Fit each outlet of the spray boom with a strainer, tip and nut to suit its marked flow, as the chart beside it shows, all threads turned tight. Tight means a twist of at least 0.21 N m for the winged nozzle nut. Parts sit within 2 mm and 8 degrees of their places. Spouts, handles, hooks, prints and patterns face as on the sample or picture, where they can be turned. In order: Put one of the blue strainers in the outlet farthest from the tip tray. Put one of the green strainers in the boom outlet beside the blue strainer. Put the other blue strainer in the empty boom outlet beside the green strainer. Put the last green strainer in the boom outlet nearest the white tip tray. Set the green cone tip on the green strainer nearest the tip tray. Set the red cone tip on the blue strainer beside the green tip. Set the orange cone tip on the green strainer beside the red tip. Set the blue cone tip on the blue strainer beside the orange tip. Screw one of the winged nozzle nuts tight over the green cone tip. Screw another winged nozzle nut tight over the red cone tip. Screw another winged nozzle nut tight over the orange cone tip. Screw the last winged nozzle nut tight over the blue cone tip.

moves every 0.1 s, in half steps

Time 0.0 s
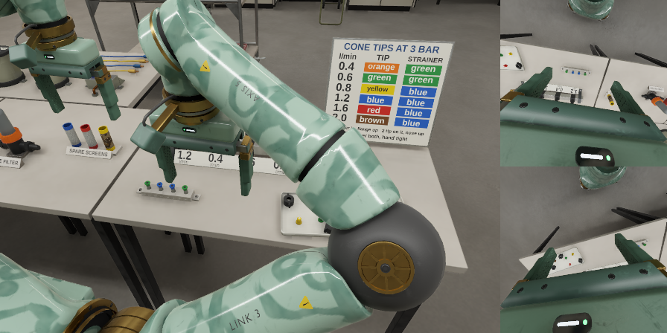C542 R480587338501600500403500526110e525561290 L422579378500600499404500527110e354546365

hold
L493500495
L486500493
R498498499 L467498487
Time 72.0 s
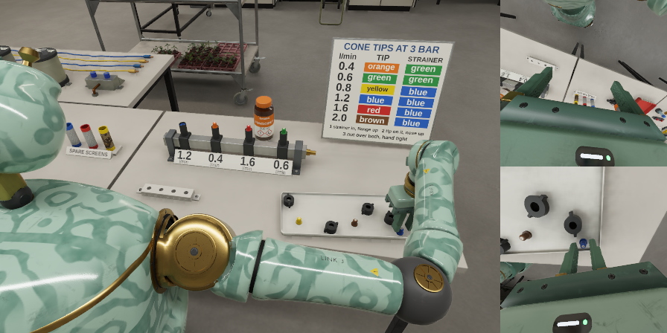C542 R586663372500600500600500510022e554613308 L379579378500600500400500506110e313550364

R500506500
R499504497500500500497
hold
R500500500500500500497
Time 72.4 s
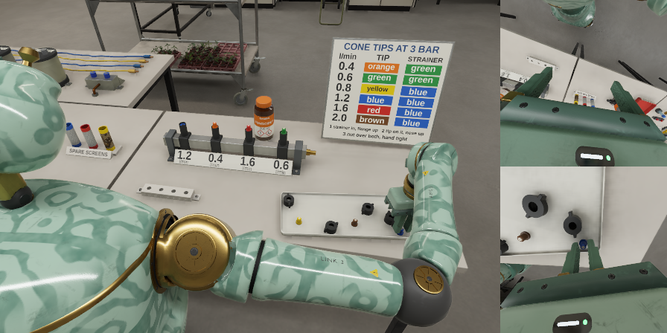C542 R586664372500600500600500510013e554613307 L379579378500600500400500506110e313550364

hold
R500498500500500500497
hold
R500500500500500500497
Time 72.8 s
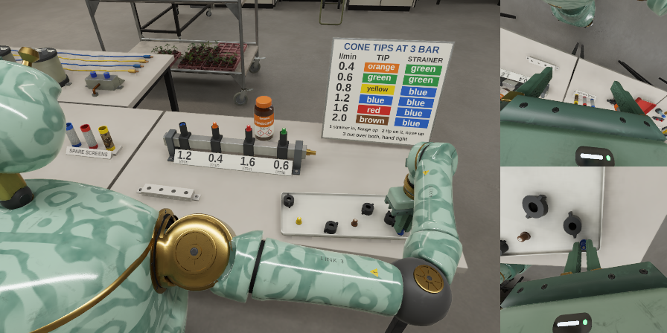C542 R586664372500600500600500510011e554613308 L378579378500600500400500506110e313550364

hold
hold
R498476499
R498452499
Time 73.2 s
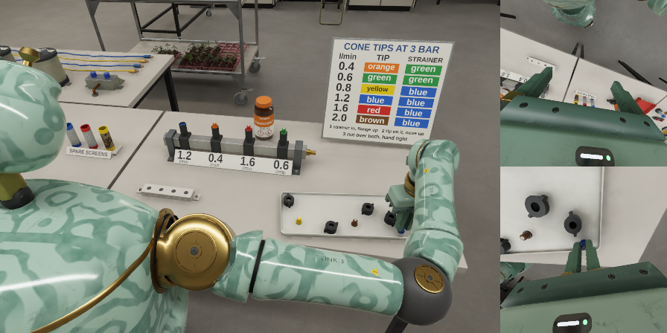C542 R586661372500600500600500510010e554613308 L379579378500600500400500506110e313550364

R498436499
R494428501500498500500
R473418515500494500500
R447414531500490500500
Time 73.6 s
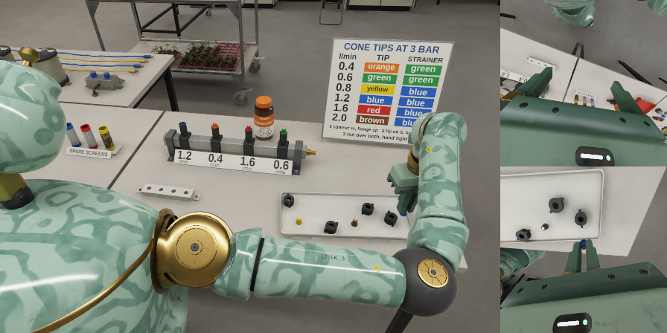C542 R582645374500600500599500512010e555609309 L379579378499600500400499506110e313550364

R418430548498486499500
R399454559497482501500
R390472565499478502500
R389480566499478502500
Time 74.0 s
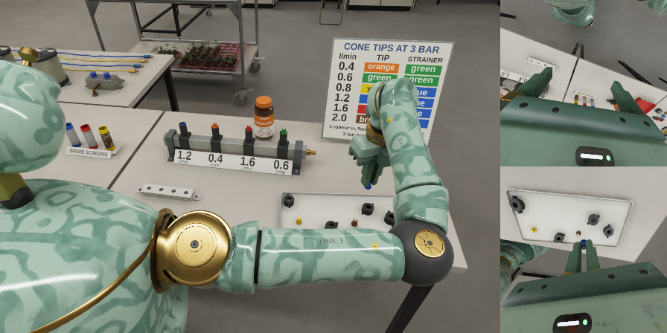C542 R561636387501600500597499526010e555603317 L378579378499600500400499506110e313550364

R387486565499478502500
R384488566501476503500
R386490567502476501500
R386490567502478501500
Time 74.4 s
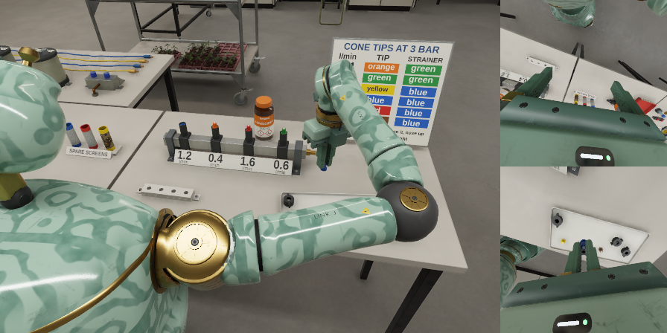C542 R537633401501600500591499542010e554598332 L378579378499600500400499506110e313550364

R386490567502478501500
R386490567502478501500
R385490569499478502500e462470598
R386490567499476502500
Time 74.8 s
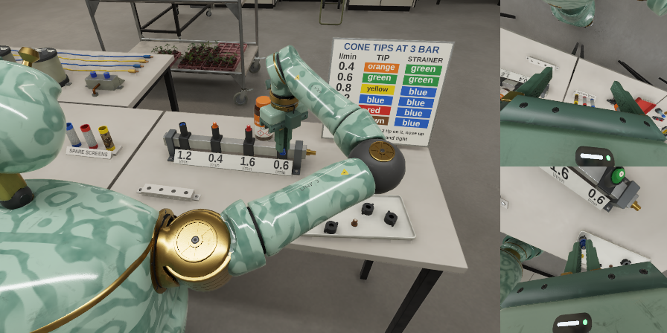C542 R513631415501600499583500556010e548592352 L379579378499600500400499506110e313550364

R386488567502476501500
R386490567502478501500
R386490567502478501500
R385490569502478501500
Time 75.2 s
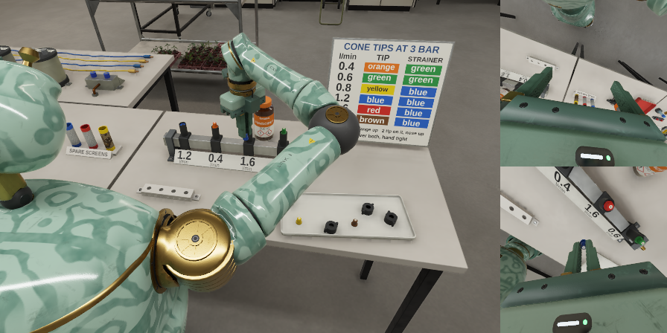C542 R489629429501600499572500570010e534587372 L378579378499600500400499506110e313550364

R385488569502478501500
R386488567502478501500
R386490567502478501500
R387492568502480501500
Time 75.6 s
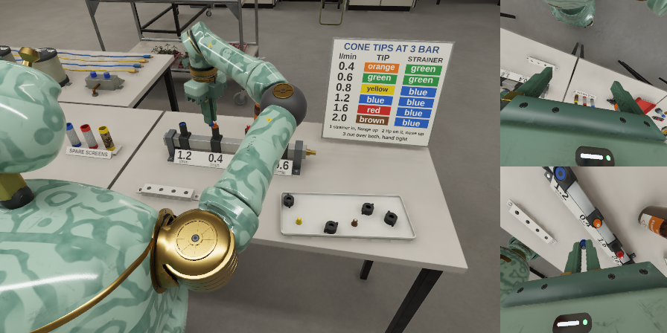C542 R465627444501600498560501580010e512584387 L378579378499600500400499506110e313550364

R396494562503484502500
R408494556504488501500
R425498545
R442502535503498499500
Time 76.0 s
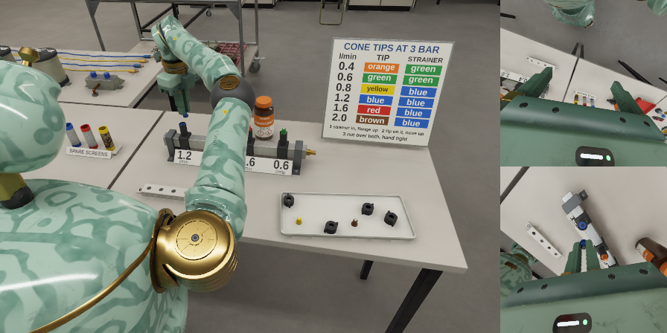C542 R446627454500600499554501584010e487583395 L378579378500600500400499506110e313550364

R468510522
R488512511
R499508504
hold
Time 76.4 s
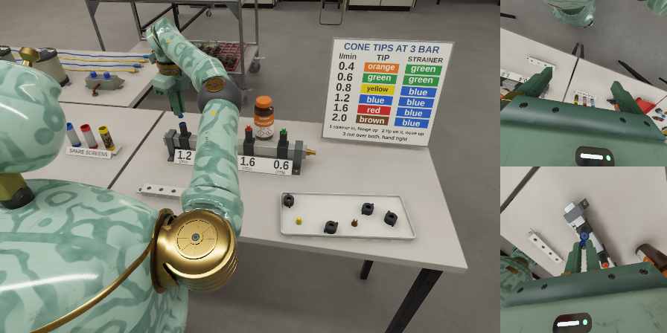C542 R443629456500600499554500584010e481584396 L379579378500600500400500506110e313550364

hold
hold
hold
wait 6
R500508500
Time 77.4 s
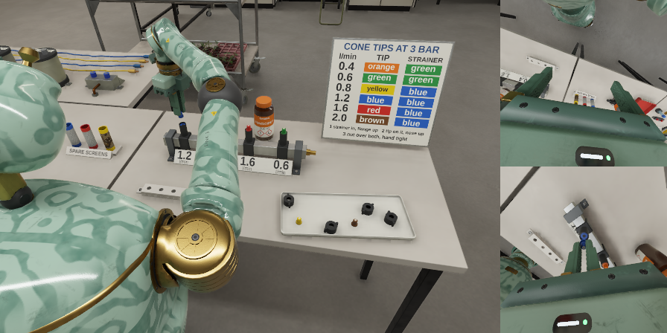C542 R443629456500600500554500584010e481584396 L378579378500600500400500506110e313550364

R501520503
R501528503
R500530500
R501524498
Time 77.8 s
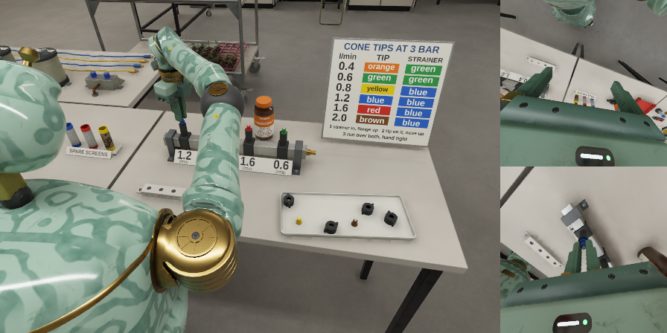C542 R443635457500600500554500584010e482587396 L378579378500600500400500506110e313550364

R501516498
hold
hold
hold
R500500500500500500512
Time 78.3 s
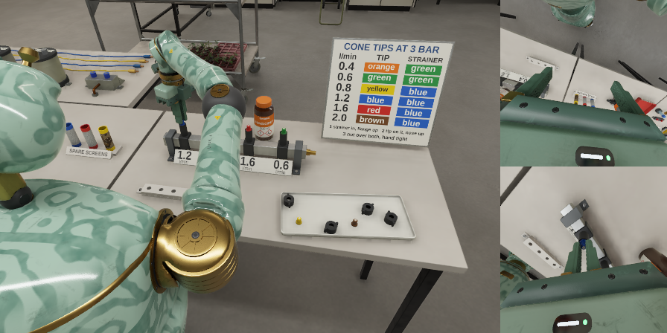C542 R443636457500600500554500584010e482588397 L378579378500600500400500506110e313550364

hold
R501500498
hold
hold
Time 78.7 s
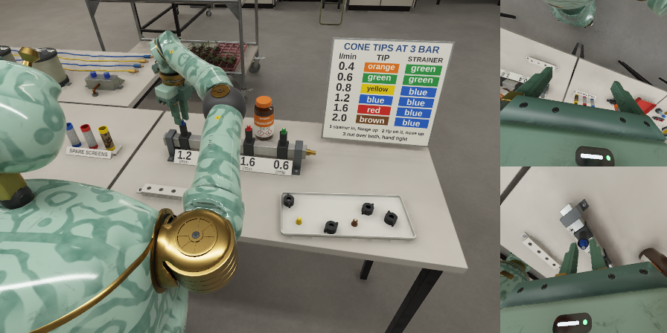C542 R444636457500600500554500584022e482588397 L378579378500600500400500506110e313550364

hold
R500482500
R501464498500500500517
R512458489
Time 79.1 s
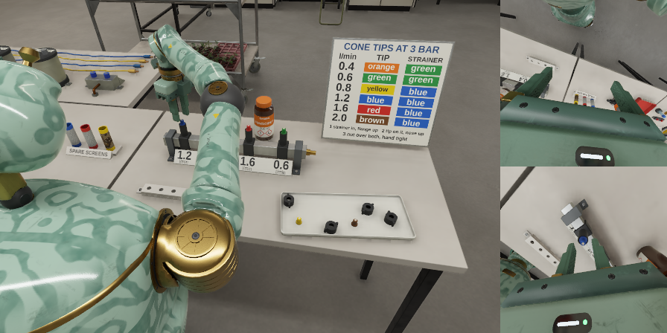C542 R444632457500600500554500584039e482586396 L378579378500600500400500506110e313550364

R530466474500502500500
R561482454500504500500
R585496437500508500500e627506471
R601508424499512502500
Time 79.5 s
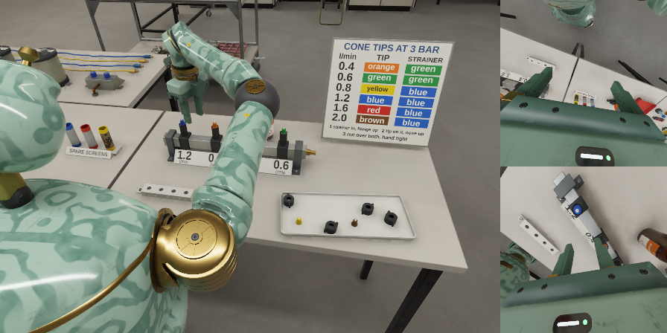C542 R458629446500600501557499582039e499584392 L378579378500600500400500506110e313550364

R606514420497516501500
R607516419498516499500
R607516419498516499500
R607516419497518501500
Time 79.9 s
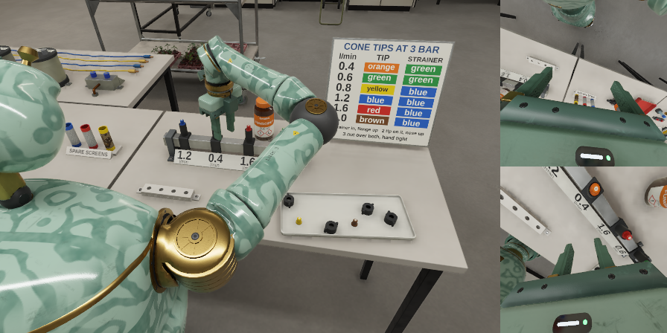C542 R480632430500600501567499575039e526588379 L378579378500600500400500506110e313550364

R607518419497518501500
R607520419498516499500
R607522419498516499500
R606528420497516501500
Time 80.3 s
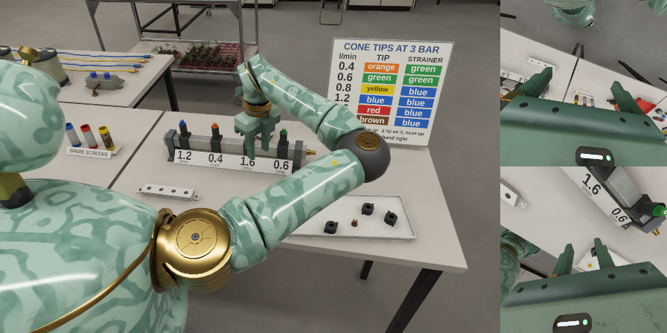C542 R503636413500600501575500566039e544592359 L378579378500600500400500506110e313550364

R601538424497516501500
R585554437498514499500
R565568452498512499500
R537570472
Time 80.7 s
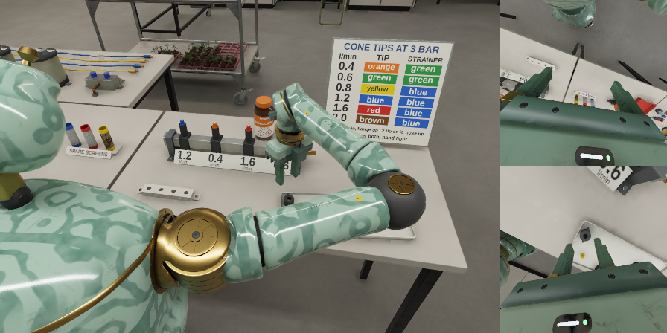C542 R519648400500600500581500559039e553599339 L379579378500600500400500506110e313550364

R512562489498504499500
R501546498
R500528500
R500512500
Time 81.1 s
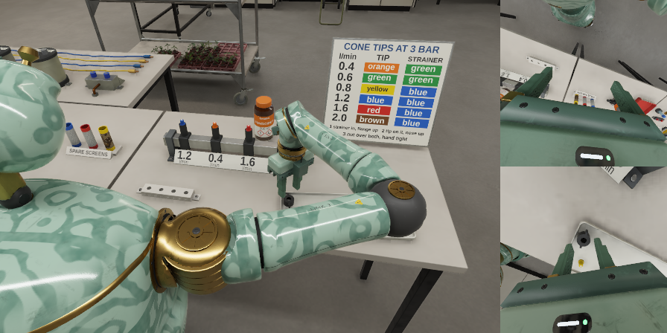C542 R520657400500600499582500558039e554602337 L378579378500600500400500506110e313550364

hold
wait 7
R501506498
R501516496
R501526496
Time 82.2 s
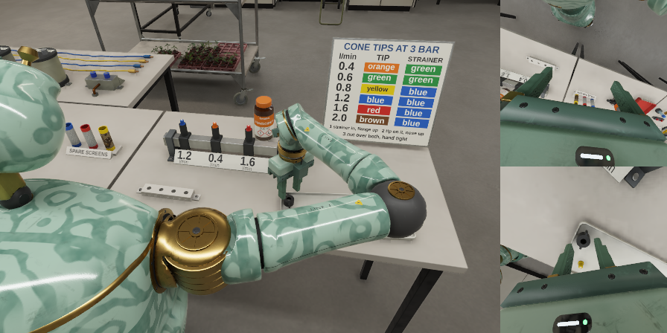C542 R520659400500600499582500558039e554602337 L378579378500600500400500506110e313550364

R501530498
R501524498
R498514499503500499494
R498508499
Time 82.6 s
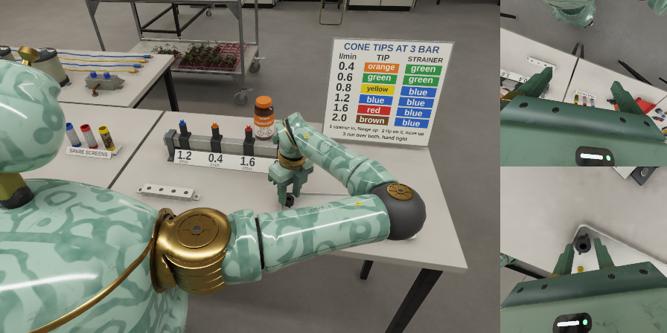C542 R520664400500600500582500558033e554603336 L378579378500600500400500506110e313550364

R501504498500500500494
hold
R500500500500500500494
hold
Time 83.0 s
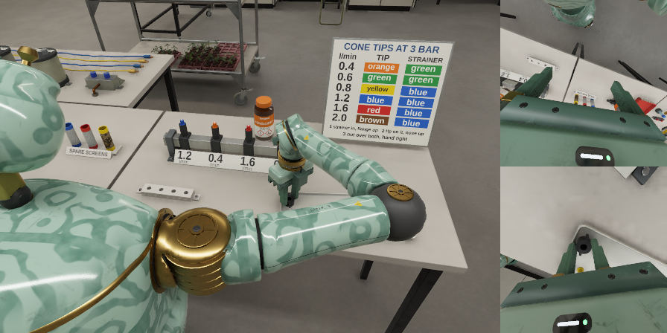C542 R520664399500600500582500558028e554603336 L378579378500600500400500506110e313550364

hold
R498478499
R498454499
R499438497500494500500
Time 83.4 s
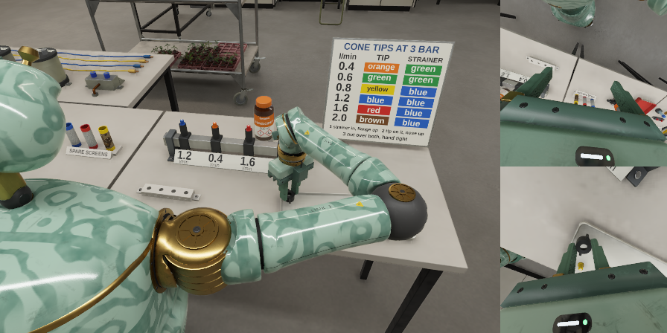C542 R520658400500600501581499558028e554603336 L378579378500600500400500506110e313550364

R500430500500482500500
R500420510500452500500
R500414522500422500500
R500420542500406500500
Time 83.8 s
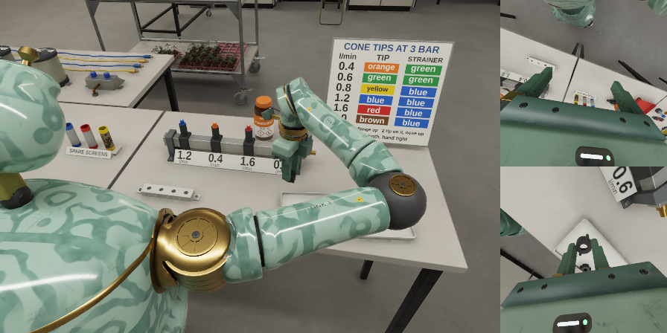C542 R520641403500600501551499586028e553599338 L378579378500600500400500506110e313550364

R501432562500400500500e479458558 Le501500498
R501446576500398500500
R501454583501398498500
R502464589503398499500
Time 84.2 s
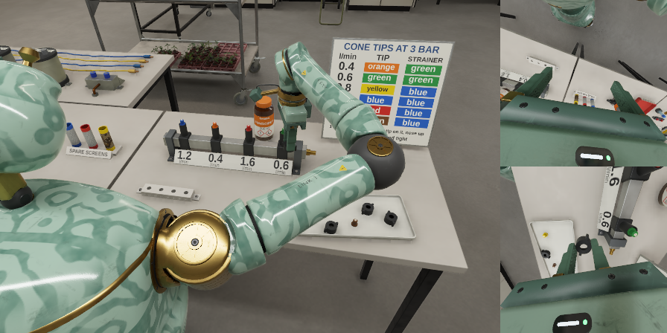C542 R520630419500600499479501598028e547590352 L378579378500600500400500506110e313550364

R502470592503398499500
R504476590503402499500
R501480586503412499500
R500488573503438499500
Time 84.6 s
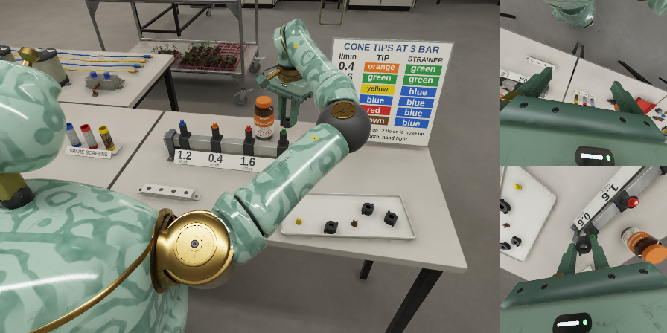C542 R521625438500600499423500564028e536582367 L378579378500600500400499506110e313550364

R501496559503464499500e450468541
R503506534503484499500e468472522
R503510514
hold
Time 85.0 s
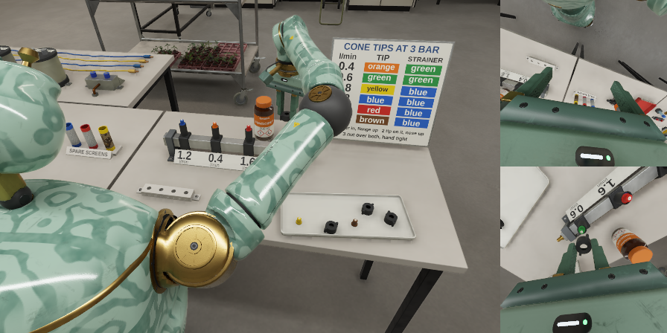C542 R521626444500600500417500555028e529578373 L378579378500600500400500506110e313550364

hold
hold
hold
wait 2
R498502499
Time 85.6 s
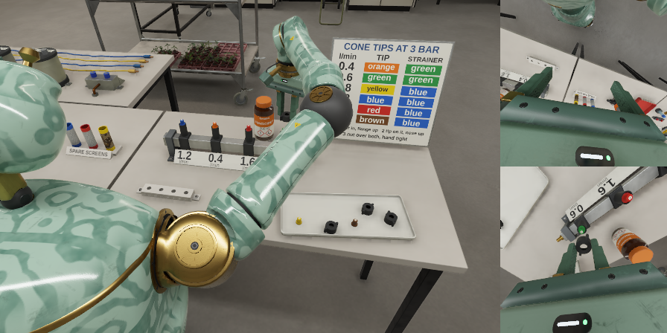C542 R521627444500600500417500555028e529578373 L378579378500600500400500506110e313550364

hold
hold
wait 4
R496504492
R493512485
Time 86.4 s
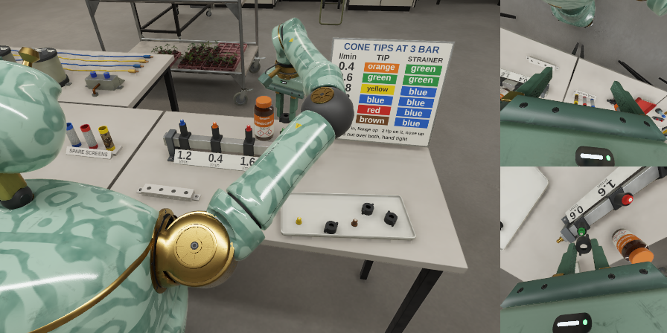C542 R520627444500600500417500555028e530579372 L378579378500600500400500506110e313550364

R493522483
R493528485
R497528491
R499524497
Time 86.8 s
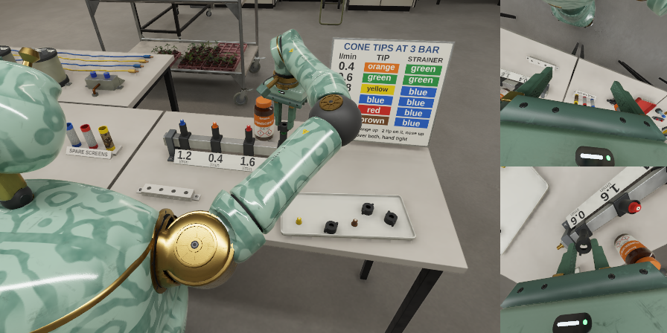C542 R519634441500600500417500555028e533581370 L378579378500600500400500506110e313550364

R500520500
R500518500
R499516497
R501512498
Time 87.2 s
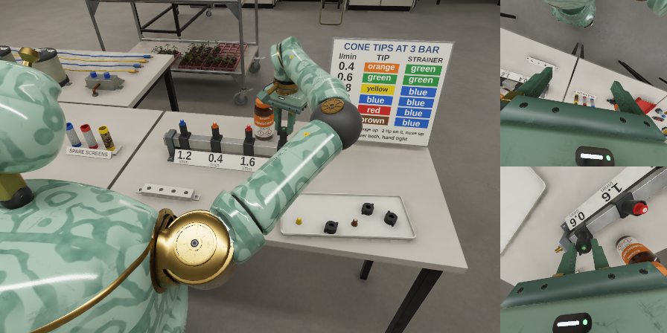C542 R519637441499600500417499555028e534583370 L378579378500600500400500506110e313550364

R501506498
hold
hold
R503502499498532499500
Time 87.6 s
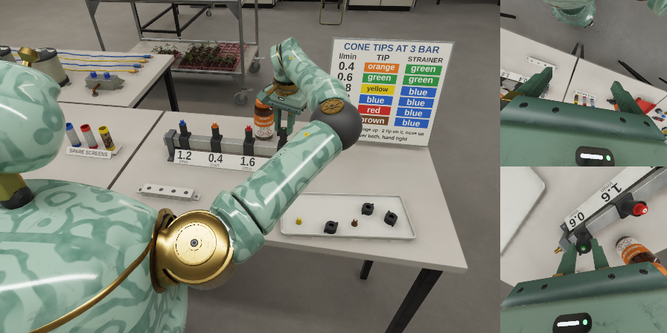C542 R519638441500600500418500557028e534584370 L378579378500600500400500506110e313550364

R501504498498566499500
R501504498498594499500
R501504498498612499500
R502504497498620499500
